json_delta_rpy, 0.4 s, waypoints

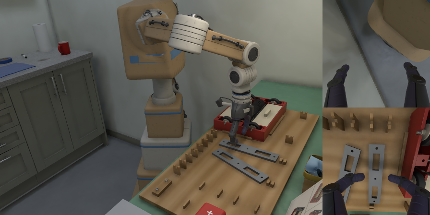R 325 -439 876, 0 0 -100, 50 86 0, 50, tips 0 -33 132, 0 33 132. L 47 332 463, 9 0 -100, -76 -65 -7, 126, tips 0 75 146, 0 -74 147. Base. Camera 206 -1272 1409, -16 89 -43, 99 13 -9

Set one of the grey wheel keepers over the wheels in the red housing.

{"right": {"position": {"x": 0.7, "y": -2.3, "z": -42.3}, "rotation": {"roll": 0.1, "pitch": 0.1, "yaw": -0.5}, "grip": 0.40, "thumb": {"thumb_x": 0.0, "thumb_y": -0.5, "thumb_z": 0.5}, "index": {"index_x": 0.0, "index_y": 0.1, "index_z": -0.1}}, "left": {"position": {"x": -0.1, "y": -0.2, "z": 0.1}, "rotation": {"roll": -0.1, "pitch": 0.0, "yaw": 0.0}, "thumb": {"thumb_x": 0.0, "thumb_y": 0.1, "thumb_z": 0.0}, "index": {"index_x": 0.0, "index_y": -0.1, "index_z": 0.0}}, "base": {"forward": 0.2, "left": -0.1, "turn_left": 0.0}}
